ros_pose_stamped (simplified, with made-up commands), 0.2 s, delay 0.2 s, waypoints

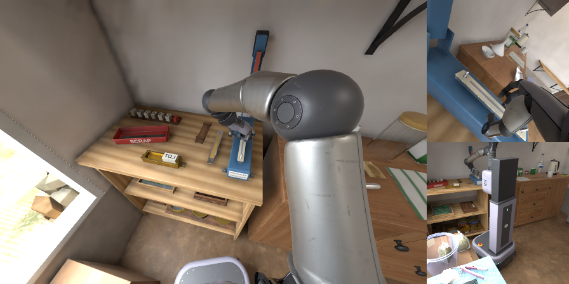R 516 -166 890, 13 -8 -99, -35 -94 2, 23, tips 14 15 91, 14 64 92, 5 36 62, -8 34 55. Base. Head -7 46. Camera 131 -11 1282, 69 -8 -72, -12 -99 0
pose: {position: {x: 0.5164, y: -0.1662, z: 0.8897}, orientation: {x: 0.981, y: -0.176, z: 0.073, w: 0.025}}
gripper: {position: 0.0229}
thumb: {thumb_x: 0.0136, thumb_y: 0.0149, thumb_z: 0.0909}
index: {index_x: 0.0137, index_y: 0.0644, index_z: 0.0919}
middle: {middle_x: 0.0054, middle_y: 0.0363, middle_z: 0.0620}
ring: {ring_x: -0.0082, ring_y: 0.0338, ring_z: 0.0551}
base: {forward: 0.0000, left: 0.0000, turn_left: 0.000}
head: {pan: -0.122, tilt: 0.800}

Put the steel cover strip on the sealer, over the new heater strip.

pose: {position: {x: 0.5459, y: -0.0892, z: 0.8797}, orientation: {x: 0.982, y: -0.172, z: 0.069, w: 0.026}}
gripper: {position: 0.0218}
thumb: {thumb_x: 0.0136, thumb_y: 0.0150, thumb_z: 0.0917}
index: {index_x: 0.0137, index_y: 0.0646, index_z: 0.0919}
middle: {middle_x: 0.0054, middle_y: 0.0364, middle_z: 0.0617}
ring: {ring_x: -0.0082, ring_y: 0.0337, ring_z: 0.0542}
base: {forward: -0.0001, left: 0.0000, turn_left: 0.000}
head: {pan: -0.124, tilt: 0.799}
